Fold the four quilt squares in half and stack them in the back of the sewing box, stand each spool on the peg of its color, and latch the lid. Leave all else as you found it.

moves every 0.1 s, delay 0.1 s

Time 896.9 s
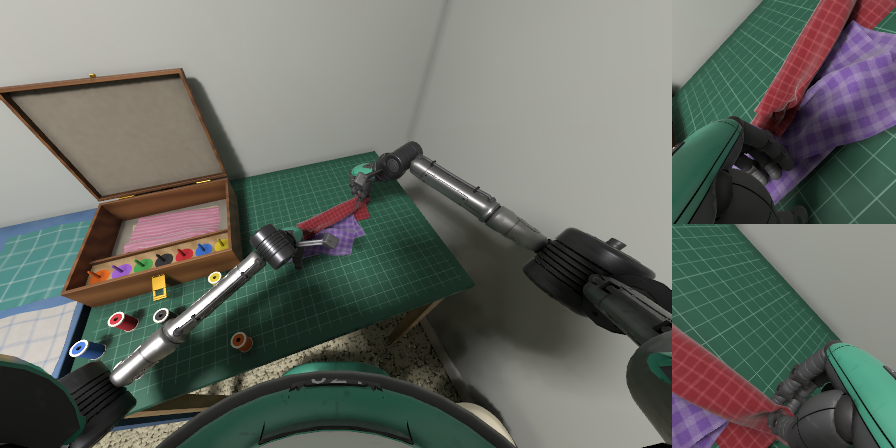C553 R519624370498600500444499583001t516540624i521555625m504555625r488550622l473552609e584573283 L476635323504600494510493401035t515478624i521428626m504429626r488428622l473427609e414599244 E500548

R504499504 L500503499
R503499503 Li501501499
R502499503
hold
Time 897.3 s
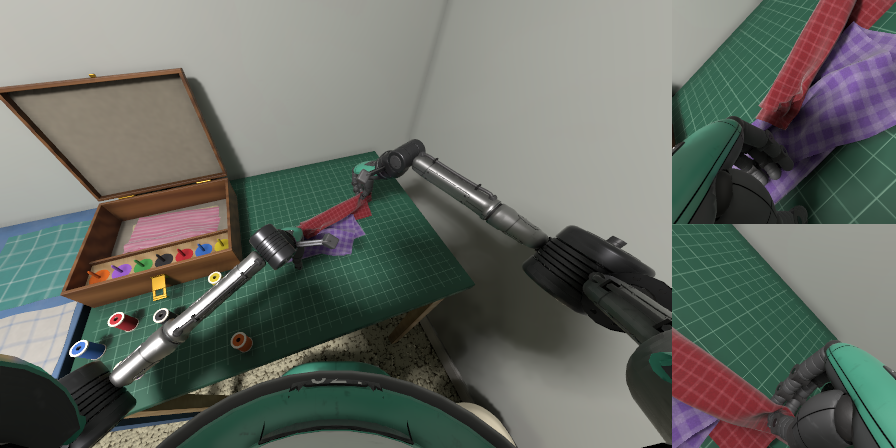C553 R520623371498600500444499583000t516540624i521555625m504555625r488550622l473552609e584573283 L476635323504600494510493401035t515478624i521428625m504428625r488428622l473427609e414599244 E500548

Lm500498501
Li499500500
hold
R501500500t500503499i500497499m500499500
R502500501t500505499
R503500503
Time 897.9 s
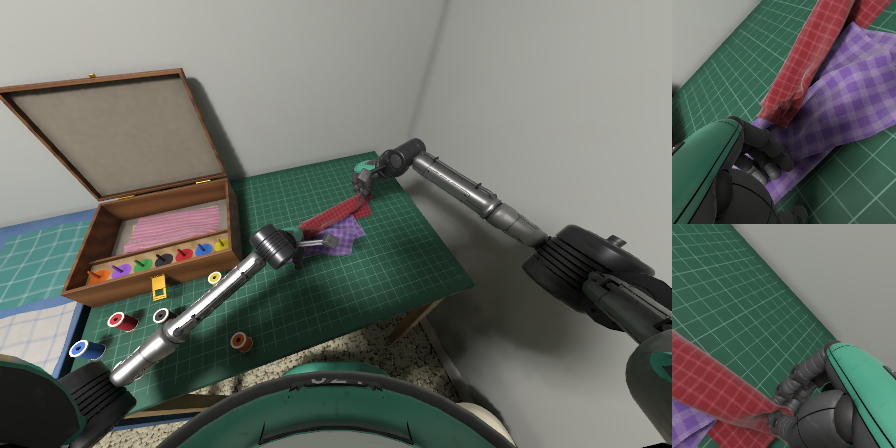C553 R520623372498600500444499583000t516540624i521555625m504555625r488550622l473552609e584573283 L476635323504600493510493401034t515478624i521429625m504428625r488428622l473427609e414599244 E500548

R504500506501500501500i500496499m500498500
R505499507t500505498r500499500
R507499508501500501500l500499500 Lm501498501
R507499510502500500500t500506498i499495498m500498499
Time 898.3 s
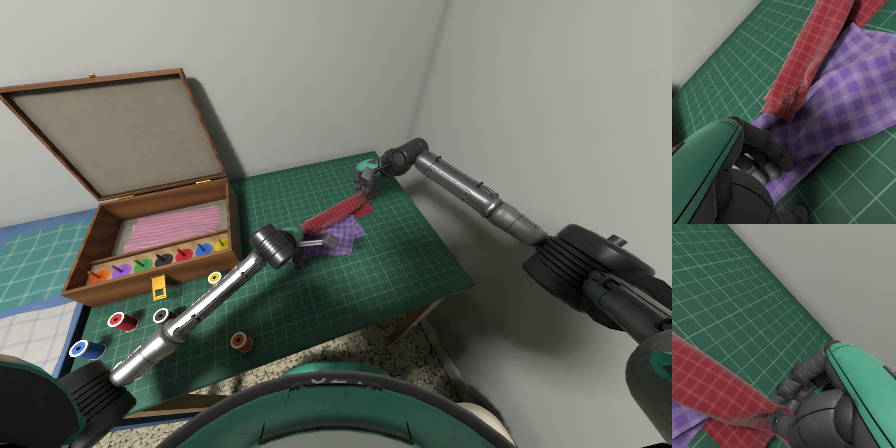C553 R522623374497600501444498583000t516540624i521555626m504555625r488550622l473552609e584572284 L476635323504600493510493401034t515478624i521429625m504428625r488428622l473427609e414599244 E500548

R508500510502501500500
R509500509502501501500 L500503500m500499501
R509499509
R509500509502500501500
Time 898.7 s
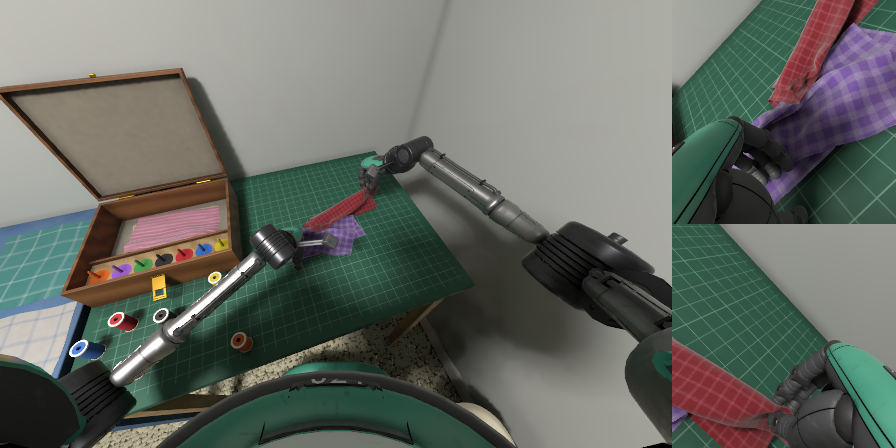C553 R526623378496600503445495583000t516540624i521555625m504554625r488549622l473551609e584572284 L476635323504600493510493401034t515478624i521429625m504429625r488428622l473427609e414599244 E500548

R508500509 Lm500498502
R509500509501500500500 Li501499501
R509499509502501500500
R509499508502501501500
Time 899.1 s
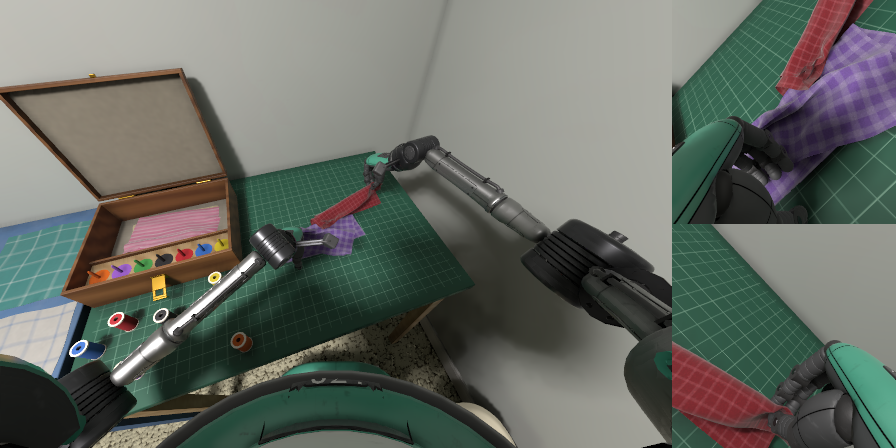C553 R530623382496600506445493583000t516540624i521555625m504554625r488549622l473551609e583571285 L476635324504600494510493401034t515478624i521429625m504429625r488428622l473427609e414599244 E500548

R510500508 Li500499500
R510500508501500500500 Lm499497501
R509501508502500500500
R509502507
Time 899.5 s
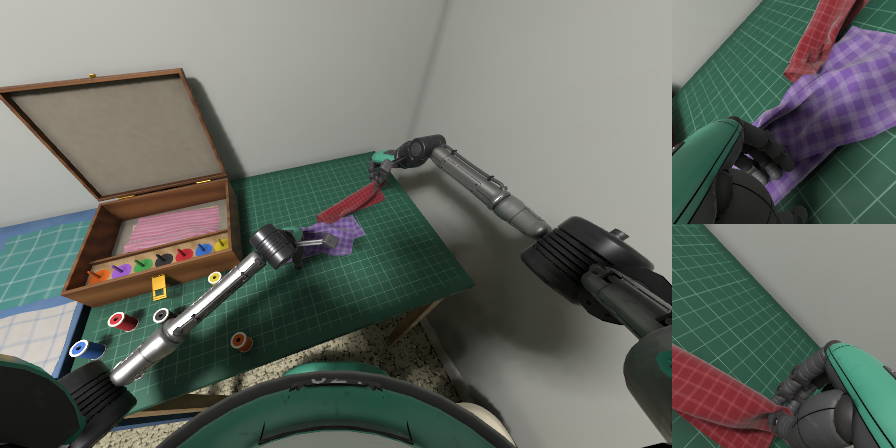C553 R534623386495600508446491583000t516540624i521555625m504554625r488549622l473551609e583571286 L476635324504600494510493401034t515478624i521429626m504429625r488428622l473427609e414599244 E500548

R510502507501501501500
R509502508501501501500 L500503499m500497501
R509503508
R510504507501500500500 Lm500497501
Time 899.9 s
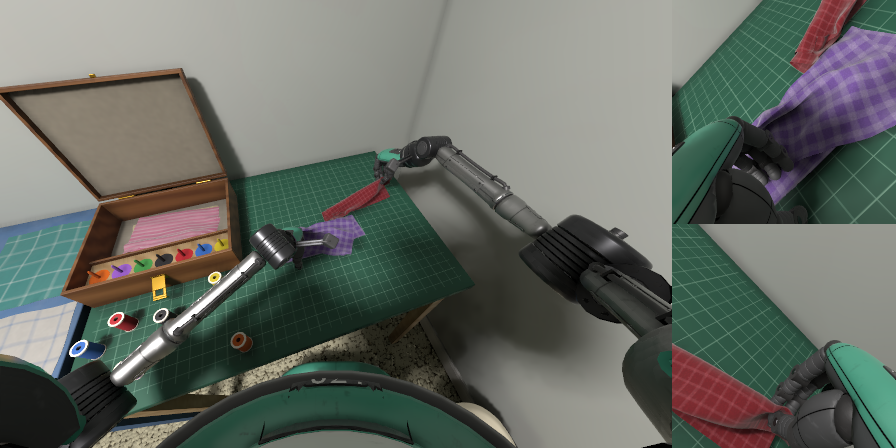C553 R538624389494599509447489584000t516540624i521555625m504554625r488549622l473551609e582570286 L476635324504600494510493401034t515478624i521429626m504429625r488428622l473427609e414599244 E500548

R511504507502501500500
R510504507
R509504506
R508503505501500501500
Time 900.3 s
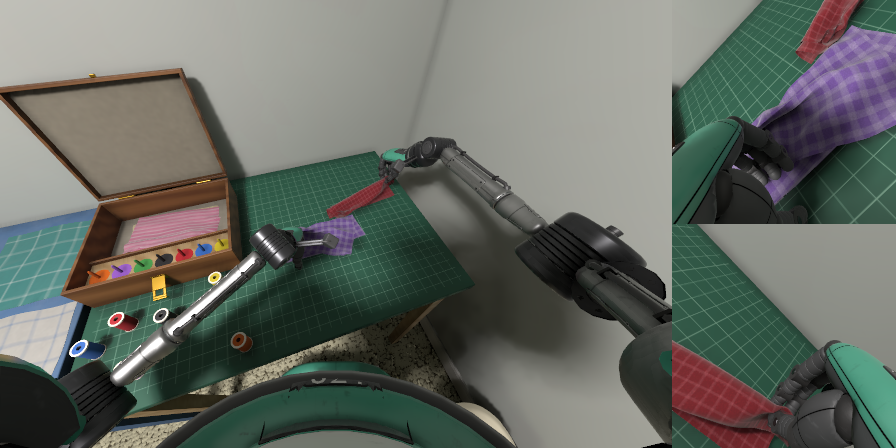C553 R543626392494599511447487584000t516540624i521555625m504554625r488549622l473551609e580570287 L476635323504600494510493401034t515478624i521429626m504429625r488428622l473427609e414599244 E500548

R506502504
R504502503
Li500500499
hold
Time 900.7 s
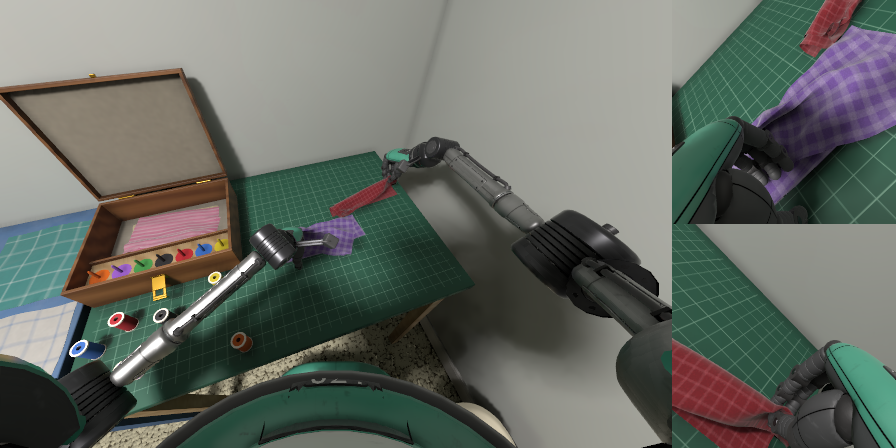C553 R545627393493599512447486584000t516540624i521555625m504554625r488549622l473551609e579570288 L476635323504600493510493401034t515478624i521429625m504429625r488428622l473427609e414599244 E500548

hold
Li500500501
L500499500500500500500t500503500i500496501m500493501r500496500l500496500
L500497500t500509500i500491501m500486501r500490500l500491500
L500494500t500514500i500486500m500479500r500487500l500486500
L501487501t500512500m500488499r500488500l500491500
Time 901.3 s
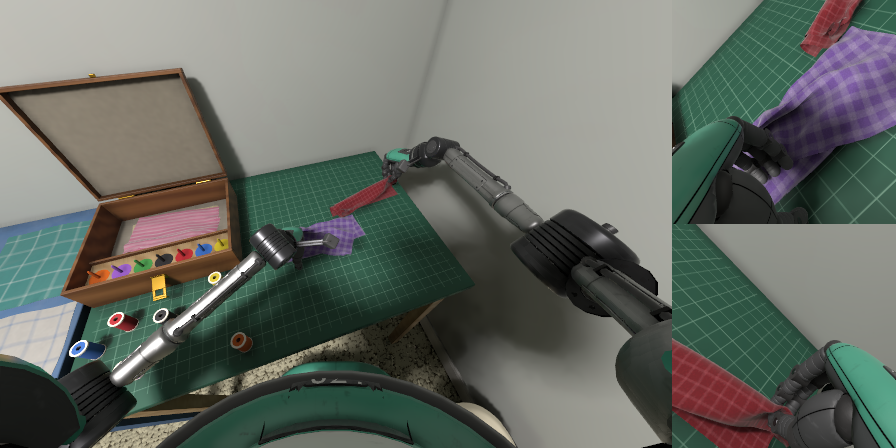C553 R545627393493599512447486584000t516540624i521555625m504554625r488549622l473551609e579570287 L476635323504600494510493401048t515483624i521422626m504419626r488422622l473420610e414599244 E500548

L502482502501500500500i500493500m500497499
L503481504m500503500l500498499
L504483506501499501500i500499500m500503500
L506485510
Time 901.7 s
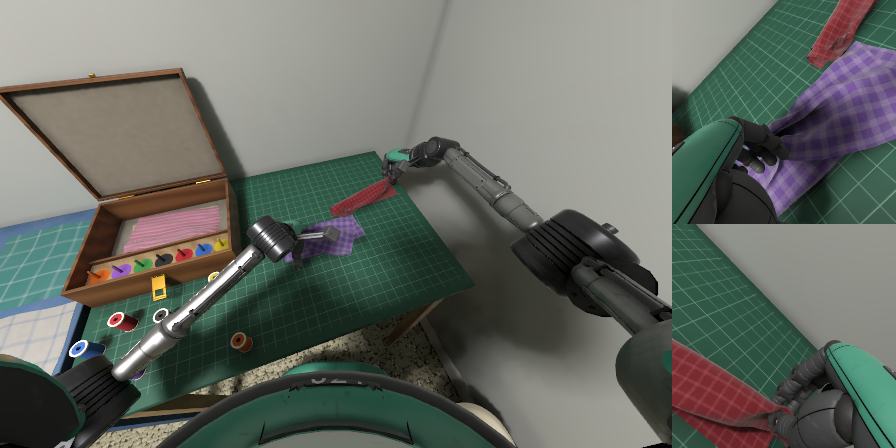C553 R545627393493599512447486584000t516540624i521555625m504554625r488549622l473551609e579570288 L477627325504600495510494401065t515493624i521413626m504412625r488412622l472412609e416599248 E500548

L509488513501499500500
L511489517502499500500l500500501
L513490520
L515491522501500501500
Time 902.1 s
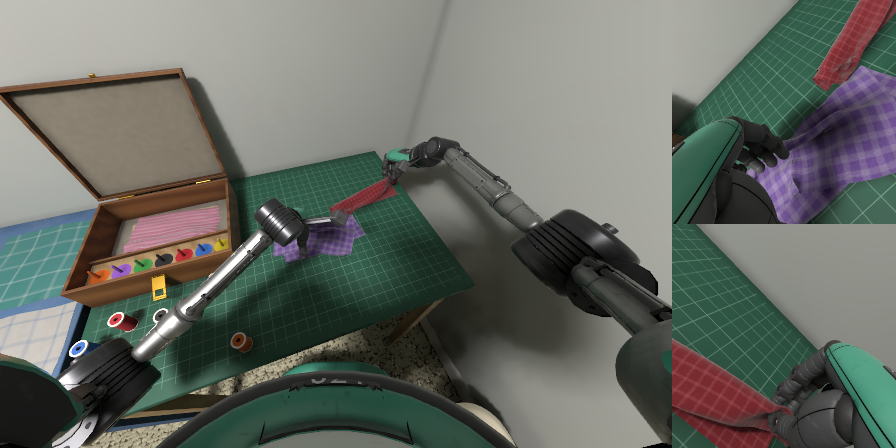C553 R545627393493599512447486584000t516540624i521555625m504554625r488549622l473551609e579570288 L481622331503600497512496401065t515493624i521413626m504413625r488412622l472411609e422599255 E500548

L516492523501499501500
L516494523502499500500
L516495523502499500500l500499500
L516496523
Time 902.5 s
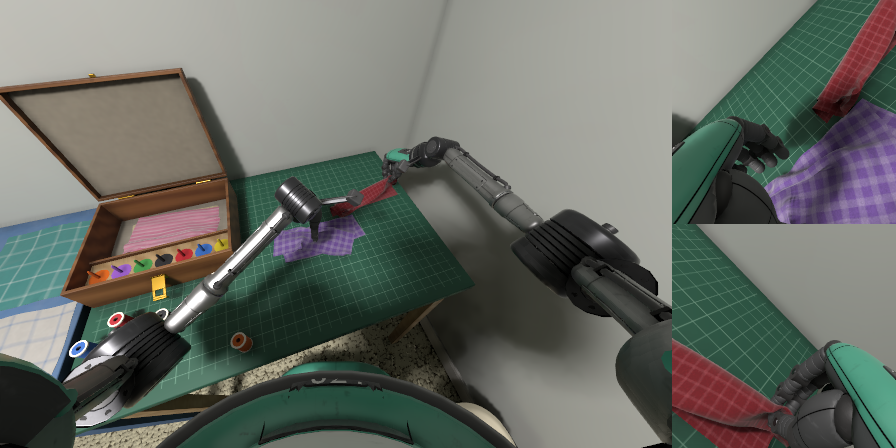C553 R545627393493599512447486584000t516540624i521555625m504554625r488549622l473551609e579570287 L488619341502600498513498401065t515493624i521413626m504413625r488412622l472411609e430597264 E500548

L515498522501499500500e514492518
L514500521502499500500e509489519
L513500520502499500500e506488519
L512501520502499500500e510489517
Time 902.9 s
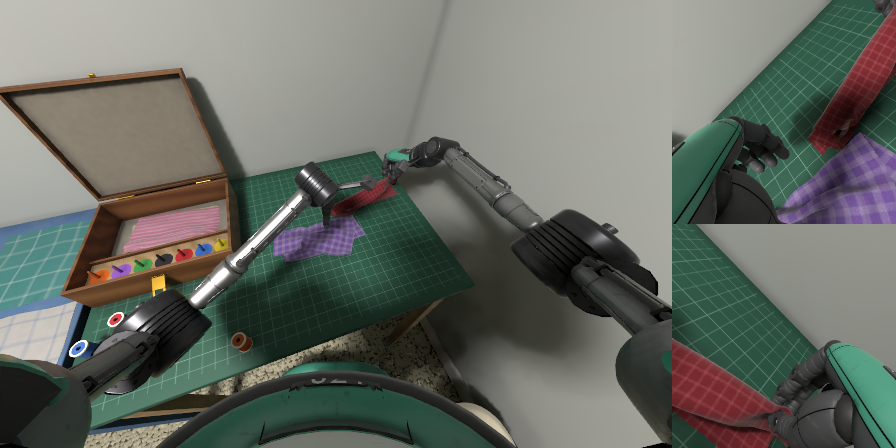C553 R545627393493599512447486584000t516540624i521555625m504554625r488549622l473551609e579570287 L495619351502600500514500401065t515493624i521413626m504413625r488412622l472411609e436593272 E500548

L512502520501499500500
L513503521501499500500
L513504520502499500500
L512505518502499500500
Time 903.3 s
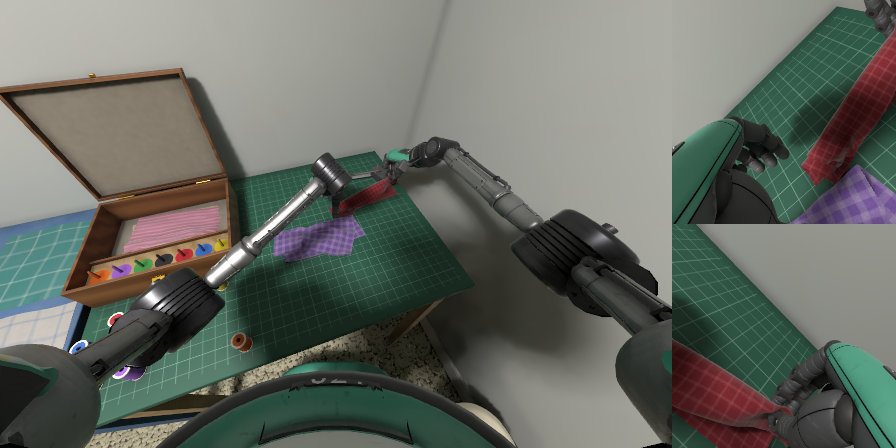C553 R545627393493599512447486584000t516540624i521555625m504554625r488549622l473551609e579570288 L500620359501600501515501401065t515493624i521413626m504413625r488412622l472411609e441590277 E500548

L510505516501499500500
L508504512501499500500
L505503508
L503501504
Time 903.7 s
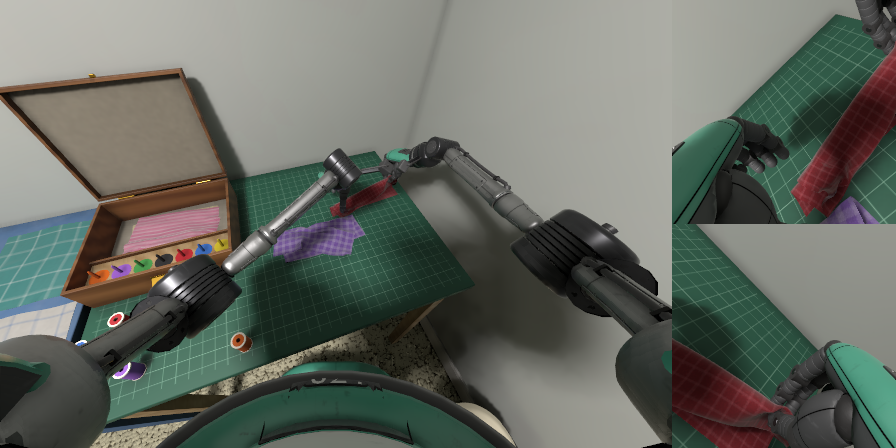C553 R545627393493599512447486584000t516540624i521555625m504554625r488549622l473551609e579570287 L505622366501600502517502401065t515493624i521413626m504413625r488412622l472411609e448586280 E500548

hold
hold
hold
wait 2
L500501502t500494500i500505500m500506500r500505500l500504500
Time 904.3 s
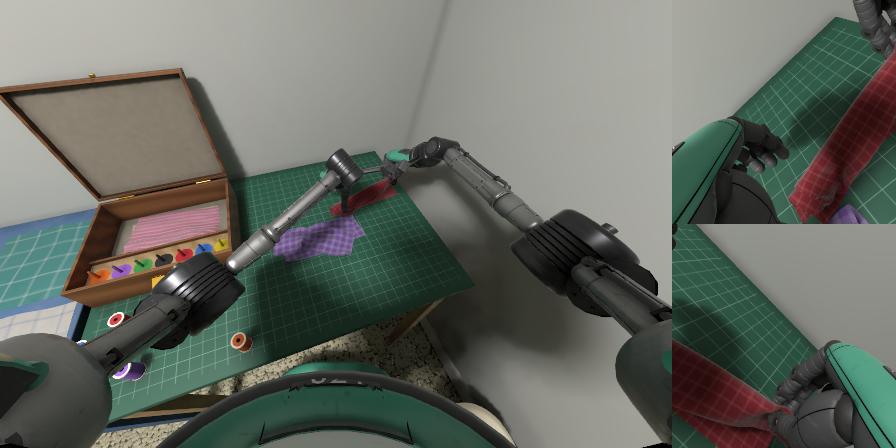C553 R545627393493599512447486584000t516540624i521555625m504554625r488549622l473551609e579570288 L505622367501600503517503401065t515493624i521413626m504413625r488412622l472411609e448586281 E500548

L499502504500499500500t500489500i500510500m500511500r500511500l500509500
L499503506500498500500t500499500i500500499m500501500r500506500l500505499
L500506507499498500500t500490499i500505499m500502499r500506500l500505498
L500507507499498500500t500499500i500503500m500503500l500496499
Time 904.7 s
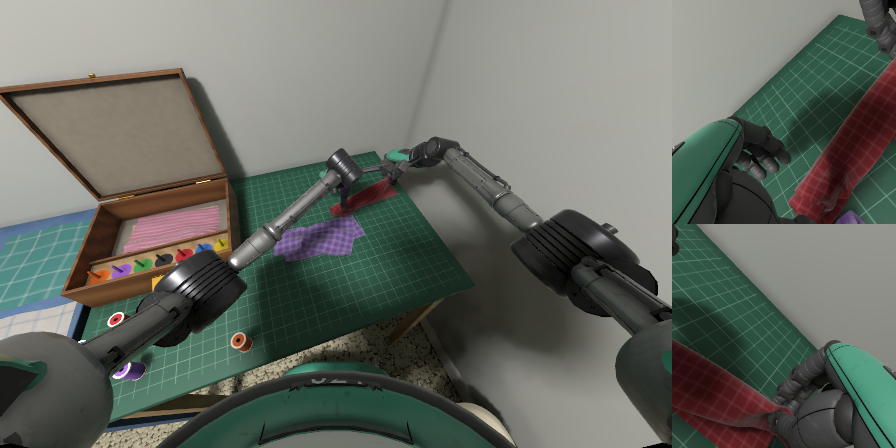C553 R545627393493599512447486584000t516540624i521555625m504554625r488549622l473551609e579570288 L505624370501600502519502402053t515486624i521418625m504418625r488421622l473419609e450585282 E500548

L500508507499497499500t500496500r500503500l500502500
L500509507500497499500t500499500i500504500m500504500l500503500e503495505
L500510505500498500500t501488498i500506499e502494505
L499510503500498500500t500499500i500502500m500501500e501495504
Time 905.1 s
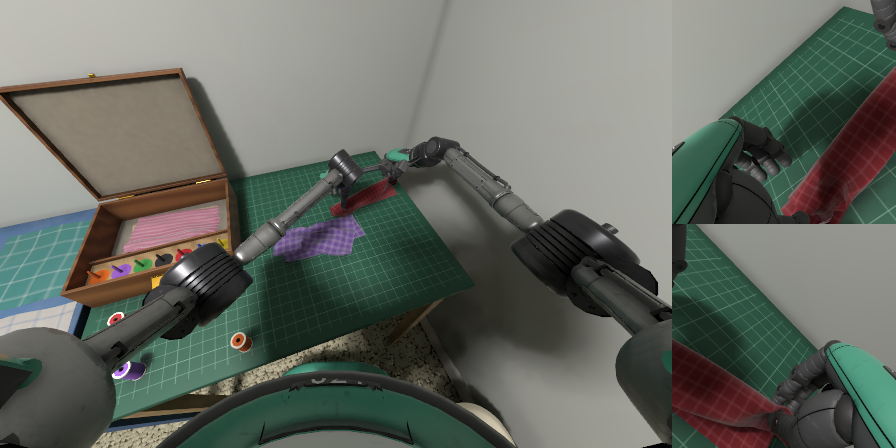C553 R545627393493599512447486584000t516540624i521555625m504554625r488549622l473551609e579570288 L505628372501600501522501403043t515482624i521424625m504424625r488423622l473421609e452583283 E500548

L500509502t500493499i500504500m500503500e500496503
L500510501t499505501i500498501m500501501e500497503
L500509501500500500500e500497503
L500506501m500499500e499498503
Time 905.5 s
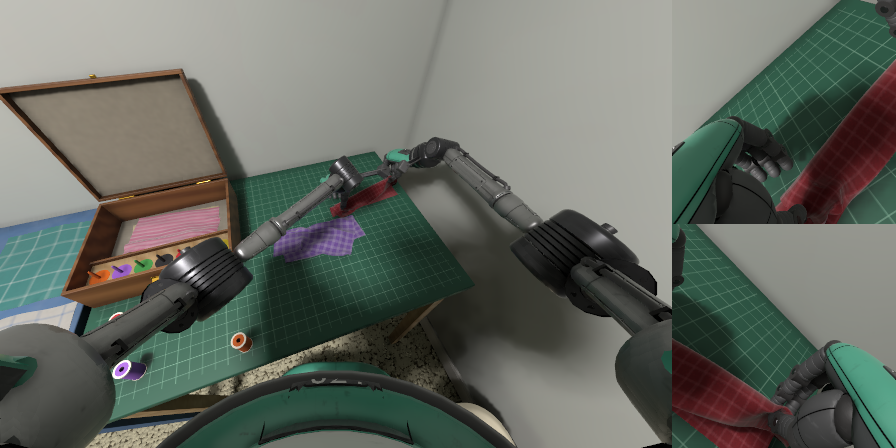C553 R545627393493599512447486584000t516540624i521555625m504554625r488549622l473551609e579570288 L505633373501600501524501403039t515480624i521426626m504425626r488424622l473422609e452581285 E500548

L500504500t500502500e498498503
L500502500
hold
hold
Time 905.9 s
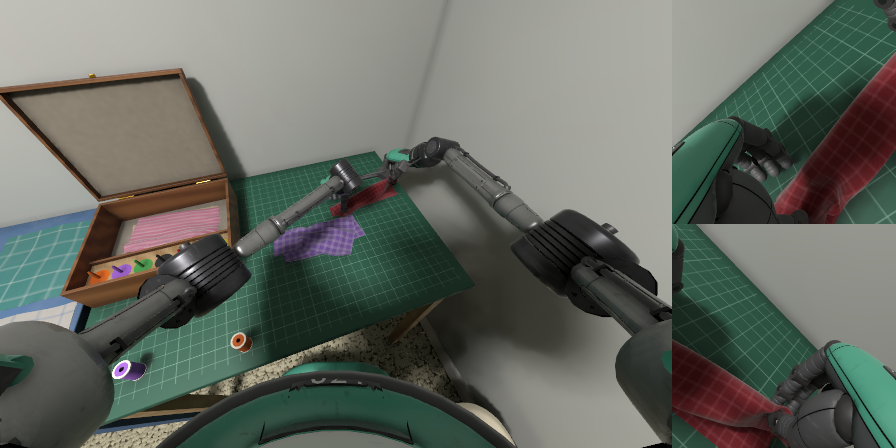C553 R545627393493599512447486584000t516540624i521555625m504554625r488549622l473551609e579570288 L505634373502600501524501403042t515482624i521425626m504425625r488424622l473422609e451580285 E500548

hold
L500501499
L501502498
L501502497
L501502497
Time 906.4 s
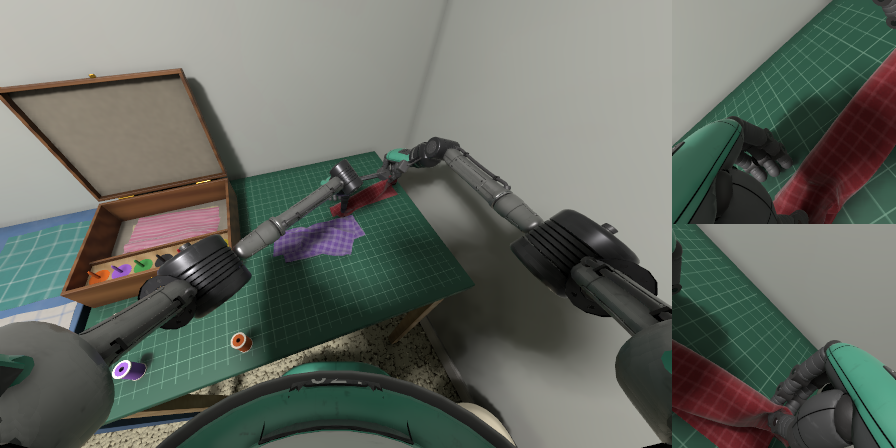C553 R545627393493599512447486584000t516540624i521555625m504554625r488549622l473551609e579570288 L505635373502600501524501403042t515482624i521425626m504425625r488424622l473422609e452580285 E500548

L500502498
L500502498
hold
hold
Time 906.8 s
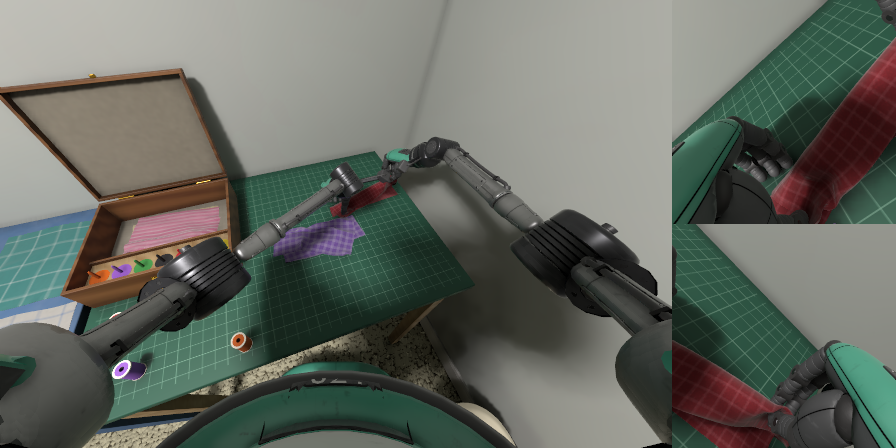C553 R545627393493599512447486584000t516540624i521555625m504554625r488549622l473551609e579570288 L505636372502600501524501403042t515481624i521425626m504425625r488424622l473422609e451581285 E500548

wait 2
Lt500497500i500504500m500503500r500504499l500503500
L501499499t500492500i500510500m500508500r500509499l500509500
Lt500488500i500513500m500512500r500512500l500512500
Lt500490500i500507500m500510500r500510500l500507500
Lt500497500i500505499m500505500r500505500l500505500
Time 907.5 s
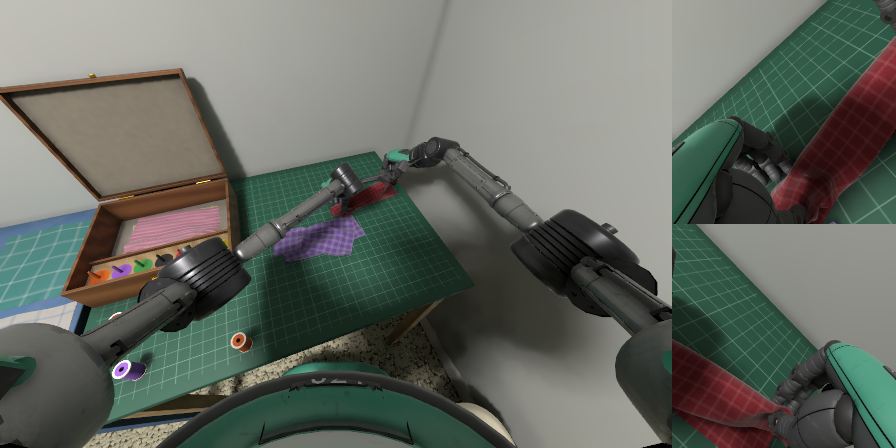C553 R545627393493599512447486584000t516540624i521555625m504554625r488549622l473551609e579570288 L506635372502600501524501403023t515473624i521435626m504434625r488434622l472432609e451581284 E500548

L500501500t500499500m500501500r500503500l500503500
Lt501496499i500505499m500501500r500507500l500508500
Lt501491498i500507499m500502499
Lt502487496i499508498m500504498
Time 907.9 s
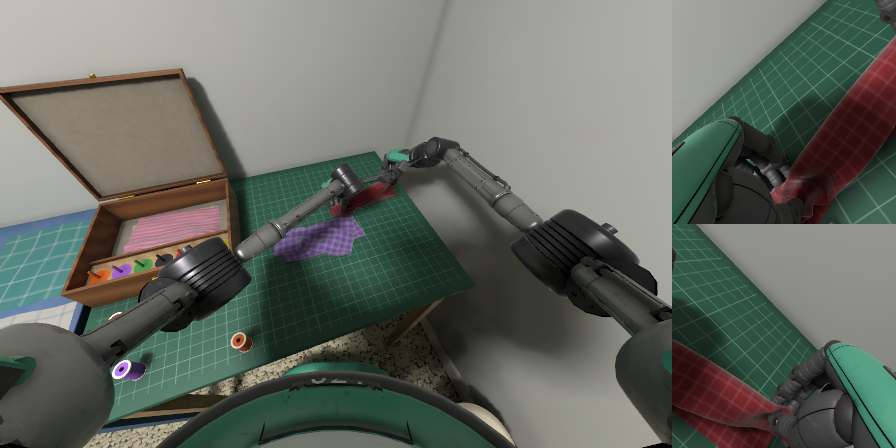C553 R545627393493599512447486584000t516540624i521555625m504554625r488549622l473551609e579570288 L506636372502600501524501403015t515469624i521440625m504438625r488441622l472439609e451581285 E500548

L500500499t501490497i499507498m500504499r500502500l500503500
Lt500496499i500503499r500502500
L500500499t500501500i500501500m500501500
L500500499t500503501r500502500l500501500
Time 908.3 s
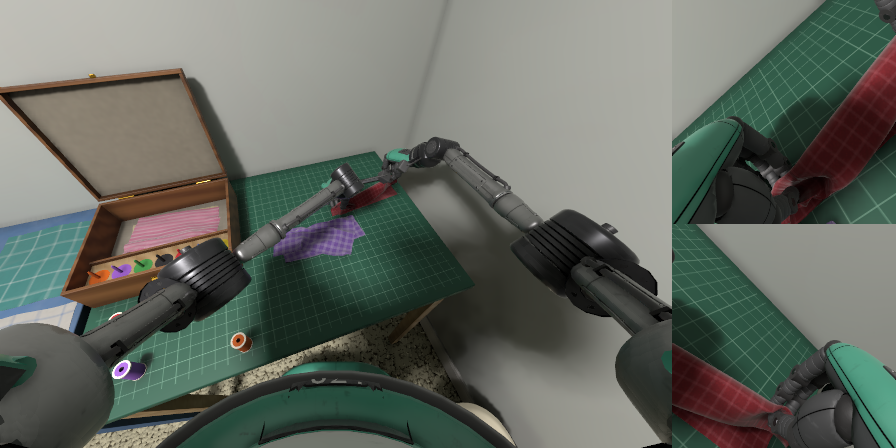C553 R545627393493599512447486584000t516540624i521555625m504554625r488549622l473551609e579570288 L506636372502600501524501403002t516460622i521445624m504441624r488445622l472443609e451581284 E500548

L500500498t500504502i500500501m500500501l500501500
Lt499504502i500499501m500499501
L500500499m500500501r500501500l500502500
L501500499m500501500r500502500
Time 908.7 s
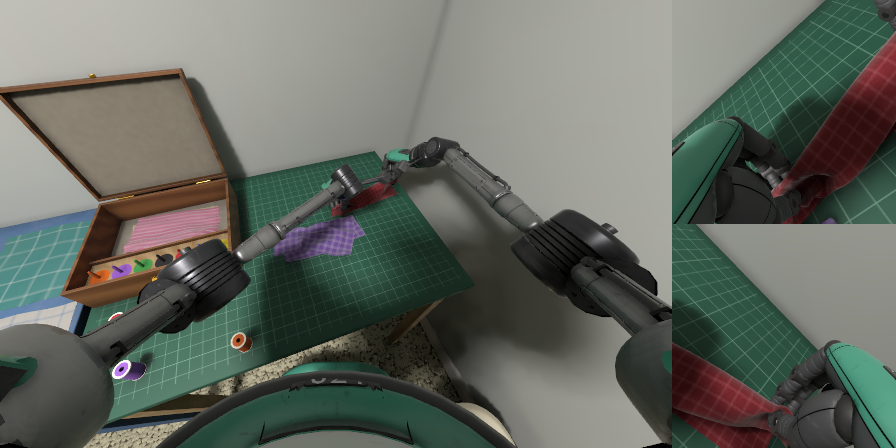C553 R545627393493599512447486584000t516540624i521555625m504554625r488549622l473551609e579570288 L506636371502600501524501403006t516463623i521444625m504441625r488446622l472444609e451582284 E500548

hold
L500501499l501501500
L500500499
hold
Lt500502501
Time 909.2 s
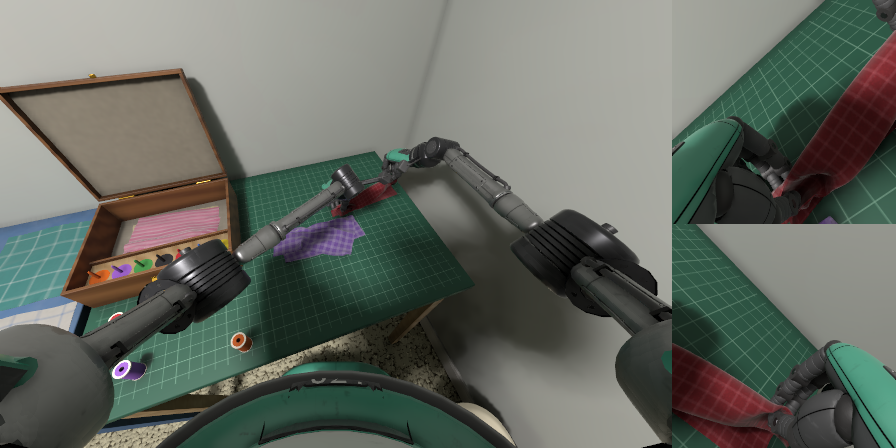C553 R545627393493599512447486584000t516540624i521555625m504554625r488549622l473551609e579570288 L506636371502600501524501403005t515464624i521444625m504442625r488448622l473446609e451582284 E500548

hold
Lt500501500i500501500
Lt501496499i500504499m500502499r500501500l500501500
hold
Lm500502500
Lt500497499
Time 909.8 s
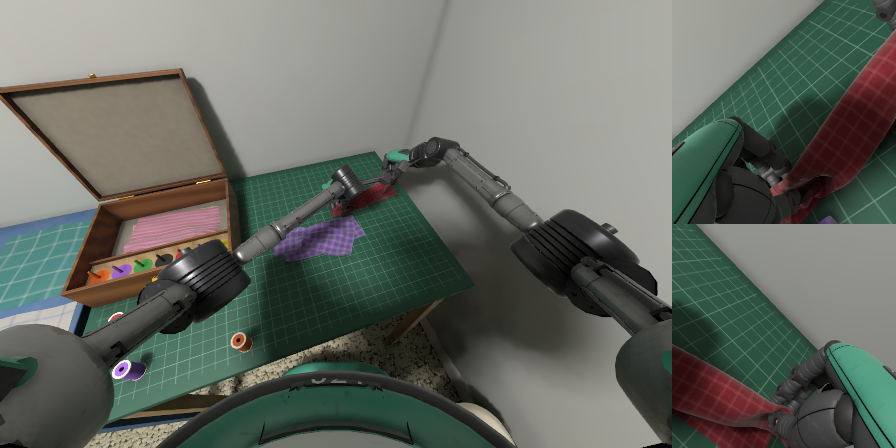C553 R545627393493599512447486584000t516540624i521555625m504554625r488549622l473551609e579570288 L506636371502600501524501403002t515462623i521446625m504444625r488449622l473447609e451582284 E500548

Li500503499
Lt500497499r500501500l500501500
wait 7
R501498499 L500497499
R501495498 L500492499500501500500
R502492497 L500487500
R502489496499500499500 L501483500501502501500
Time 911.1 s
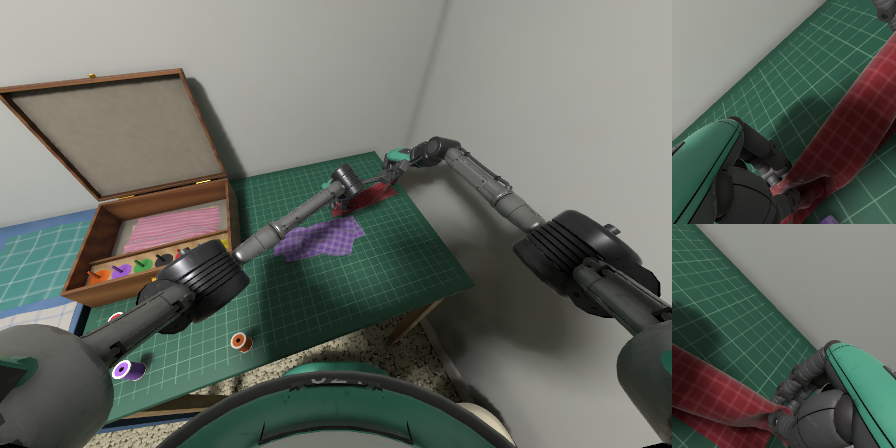C553 R545625393493599512447486584000t516540624i521555625m504554625r488549622l473551609e581570287 L506634370502600501523501403001t515461623i521446625m504444625r488450622l473448609e450582284 E500548

R503487494 L502480499
R504486492499501499500 L501479498501502501500
R504487491 L501479498502503500500
R504487490498500500500 L502480497
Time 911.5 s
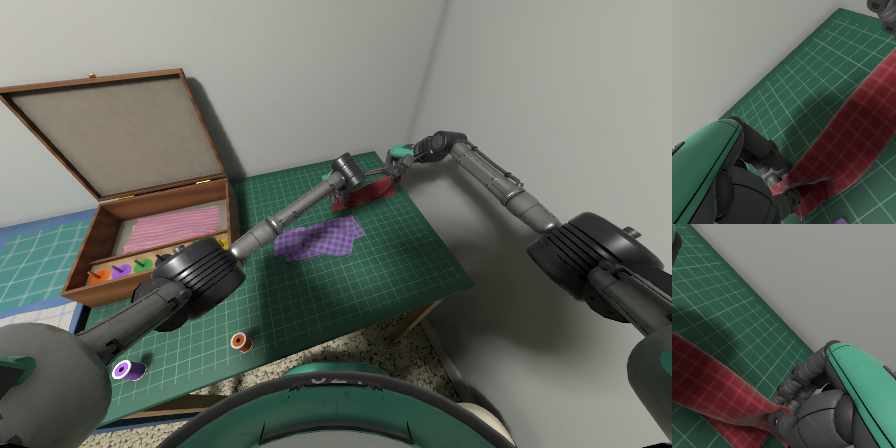C553 R547620390495599511448488585000t516540624i521555625m504554625r488549622l473551609e586569285 L506625370500600503520503402001t515461623i521446625m504444625r488450622l473448609e448581285 E500548

R504487488 L503481495501502501500
R505486486 L504480493501502501500
R506486484499500499500 L504480489
R507486483498500499500 L505481486501502500500
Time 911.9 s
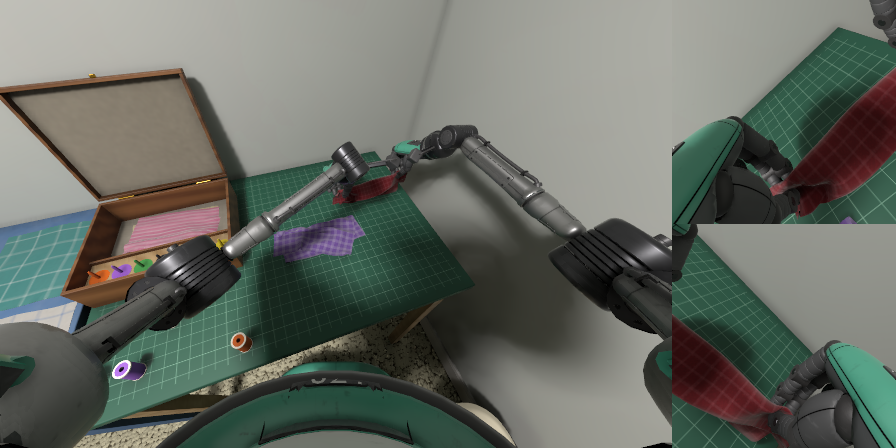C553 R549614384495599509448489585000t516540624i521555625m504554625r488549622l473551609e593568281 L508616368500600505517505402001t515461623i521446625m504444625r488450622l473448609e447581285 E500548

R507487481 L505483484501502501500
R507488480 L506485483500502501500e496500500
R507491480498500500500 L507488482500502501500e496501500
R507494480 L506492483
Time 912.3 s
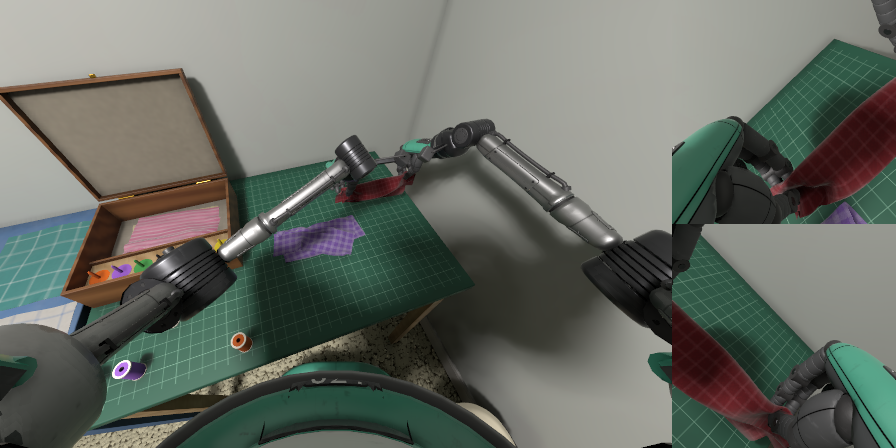C553 R552609377496600508448491585000t516540624i521555625m504554625r488549622l473551609e599567276 L510610362500600506515506401001t515461623i521446625m504444625r488450622l473448609e445582285 E500548

R506497481498499500500 L506496483
R507499481498500500500 L506498483499500499500
R507501481498500499500 L506501483
R507501481498500499500 L506501483498500500500
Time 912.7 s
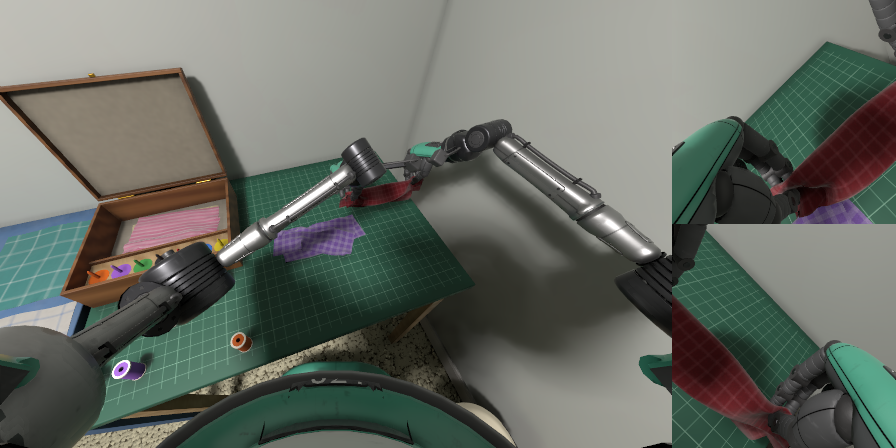C553 R555608367496600505448494585000t516540624i521555625m504554625r488549622l473551609e607566269 L513608353500600506514506401001t515461623i521446625m504444625r488450622l473448609e444584282 E500548

R507502480 L507501482498501500500
R507502480498500500500 L507502481498500499500
R507503480497500499500e512492487 L507503481498500499500
R507505480 L507504481498500500500
